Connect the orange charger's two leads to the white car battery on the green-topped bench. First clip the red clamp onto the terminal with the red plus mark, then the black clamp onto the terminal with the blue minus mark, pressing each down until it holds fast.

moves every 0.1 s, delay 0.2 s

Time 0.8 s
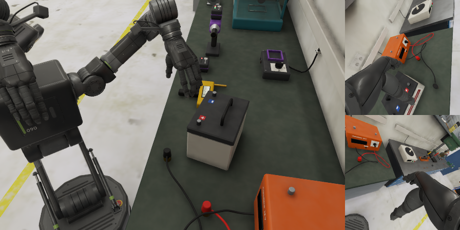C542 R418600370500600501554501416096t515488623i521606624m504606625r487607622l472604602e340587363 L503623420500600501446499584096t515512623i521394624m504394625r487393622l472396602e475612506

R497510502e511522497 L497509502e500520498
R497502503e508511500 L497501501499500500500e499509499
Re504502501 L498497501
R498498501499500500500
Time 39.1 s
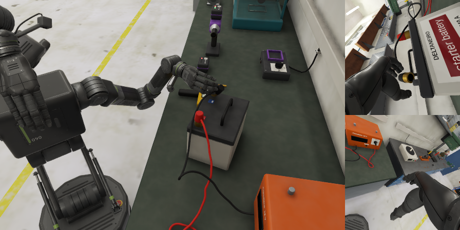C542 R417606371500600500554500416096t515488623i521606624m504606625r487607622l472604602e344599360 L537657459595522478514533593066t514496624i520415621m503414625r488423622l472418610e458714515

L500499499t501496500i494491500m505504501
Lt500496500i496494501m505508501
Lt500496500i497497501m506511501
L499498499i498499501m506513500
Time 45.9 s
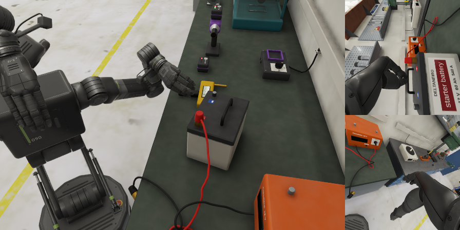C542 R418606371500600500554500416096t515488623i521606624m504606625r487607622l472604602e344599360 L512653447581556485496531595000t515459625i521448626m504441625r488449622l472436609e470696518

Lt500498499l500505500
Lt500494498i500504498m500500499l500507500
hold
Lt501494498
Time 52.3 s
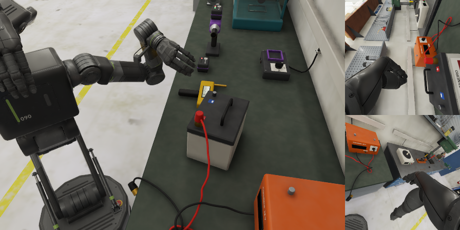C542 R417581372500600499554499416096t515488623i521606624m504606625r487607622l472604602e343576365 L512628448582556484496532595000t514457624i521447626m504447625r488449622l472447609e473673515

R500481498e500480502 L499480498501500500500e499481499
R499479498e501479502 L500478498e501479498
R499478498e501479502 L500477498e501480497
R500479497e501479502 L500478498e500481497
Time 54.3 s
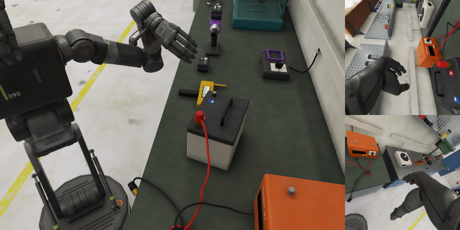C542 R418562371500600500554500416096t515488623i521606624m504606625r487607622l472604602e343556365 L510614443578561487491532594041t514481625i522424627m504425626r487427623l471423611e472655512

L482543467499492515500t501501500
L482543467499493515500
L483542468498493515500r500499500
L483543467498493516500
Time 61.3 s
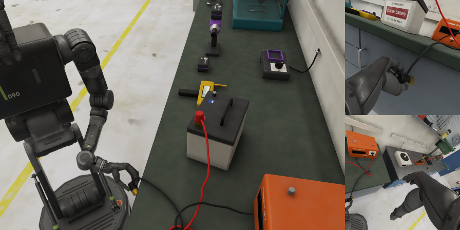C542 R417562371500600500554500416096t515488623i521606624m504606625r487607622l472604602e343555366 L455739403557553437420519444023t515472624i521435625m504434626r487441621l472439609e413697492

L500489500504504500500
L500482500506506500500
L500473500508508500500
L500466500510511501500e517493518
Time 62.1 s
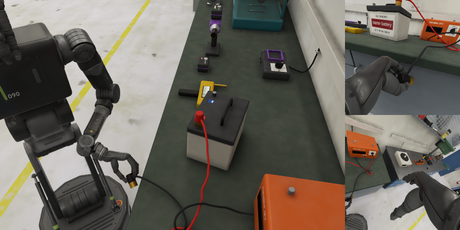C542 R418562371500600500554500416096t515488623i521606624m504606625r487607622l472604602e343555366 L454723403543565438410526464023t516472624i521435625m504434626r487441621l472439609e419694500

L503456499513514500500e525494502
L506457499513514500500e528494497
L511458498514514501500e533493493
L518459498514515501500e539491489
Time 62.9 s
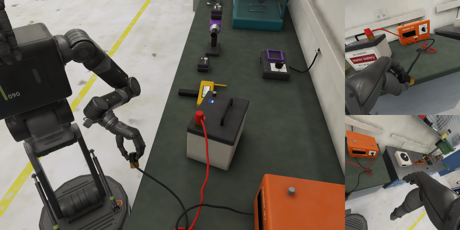C542 R418562371500600500554500416096t515488623i521606624m504606625r487607622l472604602e343556366 L463690404518587454404527513023t516473624i521435625m504435626r487441621l472439609e444687501

L544464501513514501500
L542464506512513501500
L540464514511511501500
L536464521509510501500
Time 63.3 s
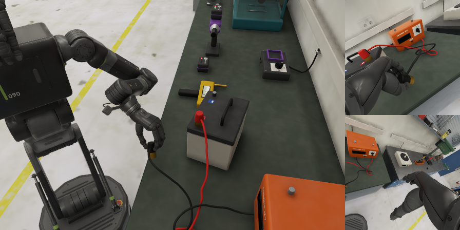C542 R418562371500600500554500416096t515488623i521606624m504606625r487607622l472604602e343555365 L481677405509594468409521535023t516473624i521435625m504435626r487441621l472439609e464675498

L532465527508509501500
L529466532507508501500
L527466535506507500500
L527467536506507500500
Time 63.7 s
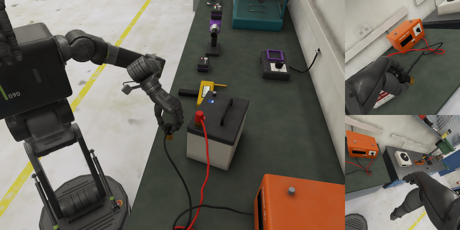C542 R418562371500600500554500416096t515488623i521606624m504606625r487607622l472604602e343555365 L496663414504598480414514550023t516473624i521435625m504435626r487441621l472439609e474659504

L529469536506507500500
L531471536506506500500
L533476537506506500500
L535480538505505500500
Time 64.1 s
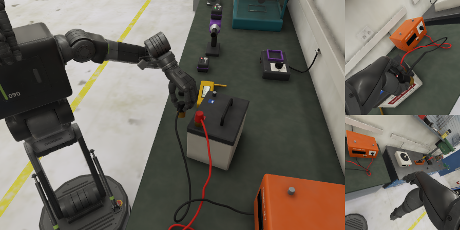C542 R418562371500600500554500416096t515488623i521606624m504606625r487607622l472604602e343555365 L507650430502599488420509559023t517473624i521435625m504435625r487441621l472439609e475652511

L537486537504505500500t499477493
L539490537504504500500
L540495536504504500500
L539499535504503500500
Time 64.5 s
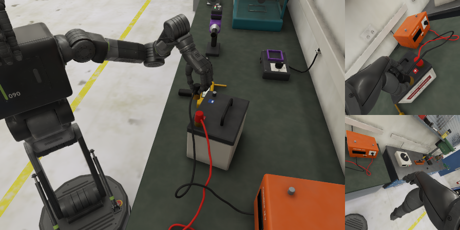C542 R418562371500600500554500416096t515488623i521606624m504606625r487607622l472604602e343555365 L522644446501600494424504565023t516473624i521435625m504435626r487441621l472439609e475650513

L533507529503503500500
L524514521
L515516513501501499500
L507513506
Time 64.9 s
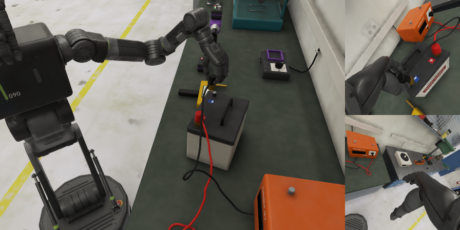C542 R418562371500600500554500416096t515488623i521606624m504606625r487607622l472604602e342555365 L536645459500600499427501569023t516473624i521435625m504435626r487441621l472439609e476648514

L502507503
hold
L499499500
hold
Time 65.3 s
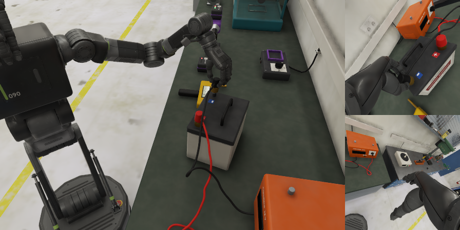C542 R418562371500600500554500416096t515488623i521606624m504606625r487607622l472604602e342555365 L540650462500600499428501569023t516473624i521435625m504435626r487441621l472439609e474650514

hold
L499500500
L500502501
L501504502
L501504502
L500503501
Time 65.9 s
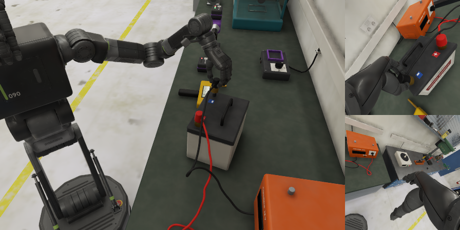C542 R418562371500600500554500416096t515488623i521606624m504606625r487607622l472604602e343555365 L540651462501600499428501569023t516473624i521435625m504435626r487441621l472439609e474651514

L500503501
L500503501
L499503500502500498500
L497503498503500496500
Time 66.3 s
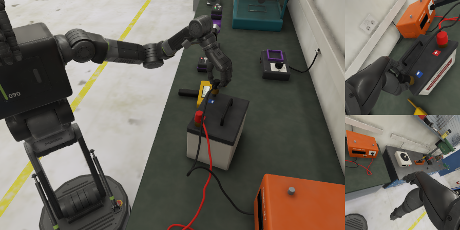C542 R418562371500600500554500416096t515488623i521606624m504606625r487607622l472604602e343555365 L540653463500600499428501569023t516473624i521435625m504435626r487441621l472439609e473652514

L495503497504500494500
L495504497505500494500
L495504497505500493500
L496504497504500494500
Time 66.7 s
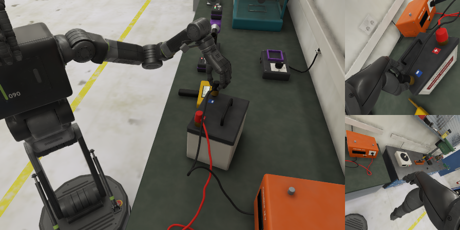C542 R418562371500600500554500416096t515488623i521606624m504606625r487607622l472604602e343555365 L540655462505600503428502569023t516473624i521435625m504435626r487441621l472439609e472654514

L497505498503500496500
L498505499
L499505499
L499507499
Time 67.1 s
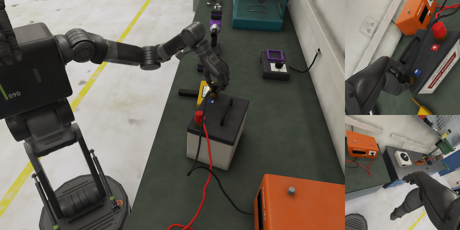C542 R418562371500600500554500416096t515488623i521606624m504606625r487607622l472604602e343555365 L539657462513599509428503569023t515473624i521435625m504435626r487441621l472439609e470656515

L499509500
L500511500
L500513500
L500515500t503477493i499514496m501511496
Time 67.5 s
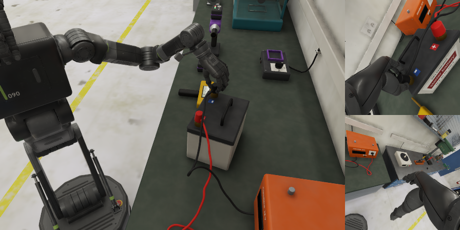C542 R417562371500600500554500416096t515488623i521606624m504606625r487607622l472604602e343555365 L539657462514599509428504569023t514473624i521435625m504435626r487441621l472439609e470656515

L500517500t503476492m500509497
L501499499500500501500
L501499499
hold
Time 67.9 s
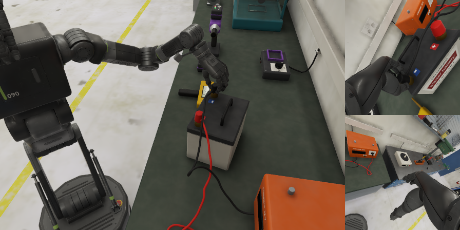C542 R417562371500600500554500416096t515488623i521606624m504606625r487607622l472604602e343555365 L539658462515598509428505569023t514473624i521435625m504434625r487441621l472439609e469657515

hold
hold
L500501500
L500500500501500501500
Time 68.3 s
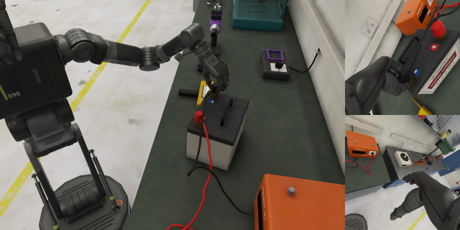C542 R418562371500600500554500416096t515488623i521606624m504606625r487607622l472604602e343555365 L539657462514599509428504569023t514473624i521435625m503435626r487441621l472439609e470657515

L500498500
L500497500
hold
hold
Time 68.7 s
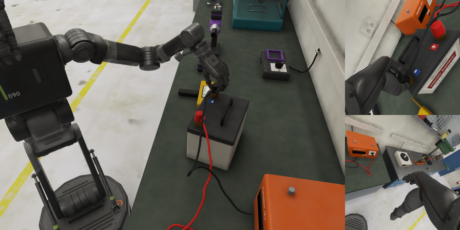C542 R418562371500600500554500416096t515488623i521606624m504606625r487607622l472604602e343555365 L539657462513599510428503569023t515473624i521435625m503435626r487441621l472439609e470656515

hold
L500496500
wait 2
L499498500t500487497i500507498m501504499
L499499500t499500500i500501500m500501500
Lt500501500i500499500m500499500r500499500l500499500
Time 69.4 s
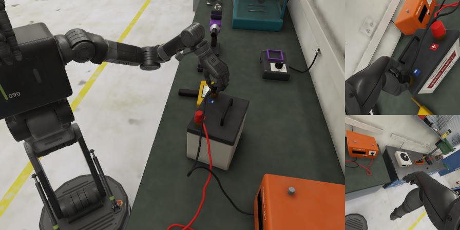C542 R418562371500600500554500416096t515488623i521606624m504606625r487607622l472604602e343555365 L539657462513599510428503569023t515473624i521435625m503435626r487441621l472439609e470656515

L500499500500500501500t500501500i500498500m500499500r500498500l500498500
Lt500502500i500498500m500498500r500497500l500497500
Lt500502500i500498500m500497500r500496500l500496500
L499494500t500508499i500492499m500492499r500491500l500490500
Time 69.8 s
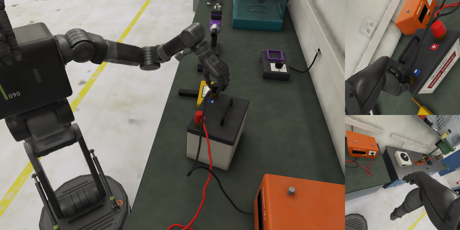C542 R418562371500600500554500416096t515488623i521606624m504606625r487607622l472604602e343555365 L539657462512599510428502569027t515475624i521433626m503433626r487440621l472438609e470656515

L498488499t500511500i500488500m500488500r500486500l500484500
L498476499t500511500i500488500m500488500r500482500l500483500
L498466500r500486500l501488500
L495455503m501497499
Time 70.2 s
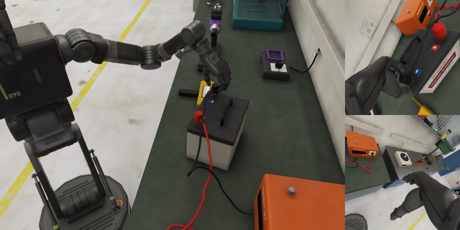C542 R418562371500600500554500416096t515488623i521606624m504606625r487607622l472604602e343555365 L539655462512599510428502569046t515484624i521423625m503423626r487428622l472424610e471655515

L492451507
L489454510
L488462511
L490473508
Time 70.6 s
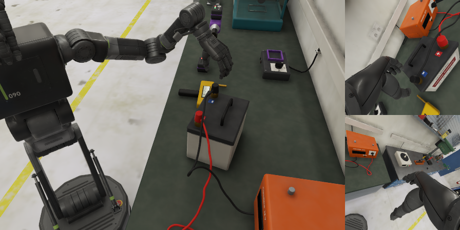C542 R418562371500600500554500416096t515488623i521606624m504606625r487607622l472604602e342555365 L537637464513599510428502569056t515489624i521418625m504418625r487417621l473415609e476646515

L493483504
L496492502
hold
L499499499
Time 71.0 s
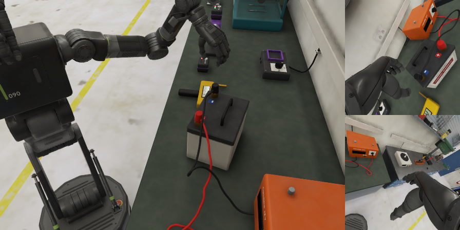C542 R418562371500600500554500416096t515488623i521606624m504606625r487607622l472604602e342555365 L534628467512599509428502569056t515489624i521418625m504418625r487417621l473415609e478640514

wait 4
L499498499
hold
hold
hold
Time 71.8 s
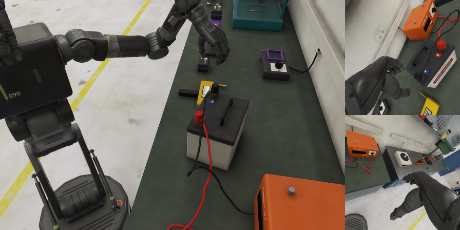C542 R418562371500600500554500416096t515488623i521606624m504606625r487607622l472604602e342555365 L534627467512599510428502569056t515489624i521418625m504418625r487417621l473415609e478639514

hold
hold
hold
hold
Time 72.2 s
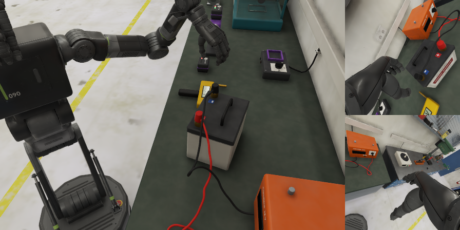C542 R418562371500600500554500416096t515488623i521606624m504606625r487607622l472604602e342555365 L534627467512599510428502569056t515489624i521418625m504418625r487417621l473415609e478639514

hold
hold
hold
hold
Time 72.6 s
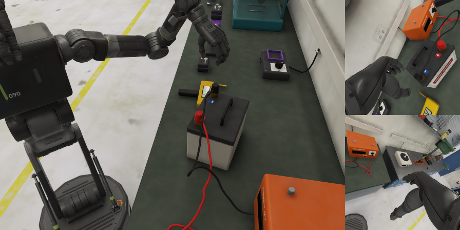C542 R418562371500600500554500416096t515488623i521606624m504606625r487607622l472604602e342555365 L534627467512599510428502569056t515489624i521418625m504418625r487417621l473415609e478639514

done
